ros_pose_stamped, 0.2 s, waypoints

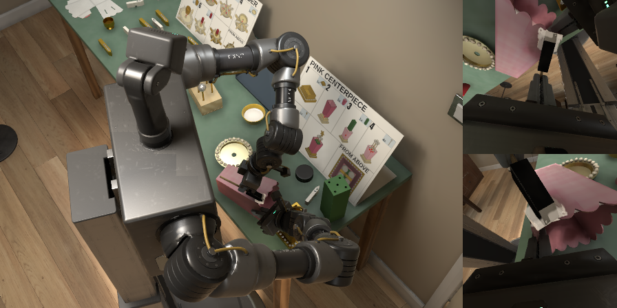R 280 124 46, -48 67 -56, 82 58 0, 2. L 249 159 153, -36 13 -92, -48 -87 7, 3. Base. Camera 91 -679 1565, 9 56 -82, 97 -24 -6
right_pose: {position: {x: 0.2803, y: 0.1237, z: 0.0456}, orientation: {x: -0.407, y: -0.785, z: -0.214, w: 0.415}}
right_gripper: {position: 0.0018}
left_pose: {position: {x: 0.2494, y: 0.1594, z: 0.1525}, orientation: {x: -0.948, y: 0.251, z: 0.197, w: 0.015}}
left_gripper: {position: 0.0034}
base: {forward: 0.0000, left: 0.0000, turn_left: 0.000}

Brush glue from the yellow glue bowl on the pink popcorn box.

right_pose: {position: {x: 0.2802, y: 0.1239, z: 0.0455}, orientation: {x: -0.407, y: -0.785, z: -0.214, w: 0.415}}
right_gripper: {position: 0.0004}
left_pose: {position: {x: 0.2496, y: 0.1595, z: 0.1704}, orientation: {x: -0.948, y: 0.251, z: 0.196, w: 0.015}}
left_gripper: {position: 0.0004}
